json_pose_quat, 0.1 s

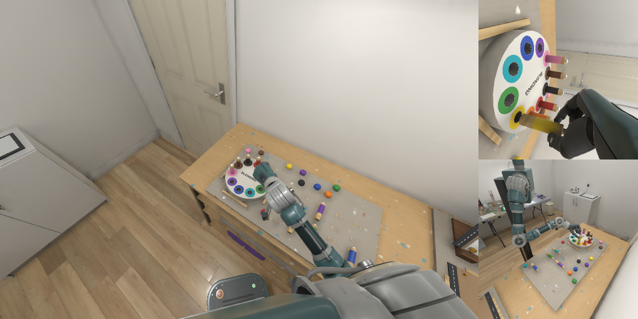R 494 -215 132, 56 -58 -59, 72 70 0, 8, tips 16 31 124, 16 62 125, 7 45 62, -10 42 56, -22 41 51. Base. Camera 126 -18 716, 62 -12 -78, -19 -98 0
{"arm": {"position": [0.494, -0.215, 0.132], "rotation": [0.418, 0.348, 0.821, -0.175], "gripper": 0.008, "thumb": [0.016, 0.031, 0.124], "index": [0.016, 0.062, 0.125], "middle": [0.007, 0.045, 0.062], "ring": [-0.010, 0.042, 0.056], "little": [-0.022, 0.041, 0.051]}, "base": [0.000, 0.000, 0.000]}

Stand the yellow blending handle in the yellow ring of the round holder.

{"arm": {"position": [0.494, -0.215, 0.130], "rotation": [0.416, 0.350, 0.821, -0.171], "gripper": 0.000, "thumb": [0.016, 0.043, 0.121], "index": [0.018, 0.049, 0.121], "ring": [-0.011, 0.042, 0.056], "little": [-0.021, 0.041, 0.051]}}
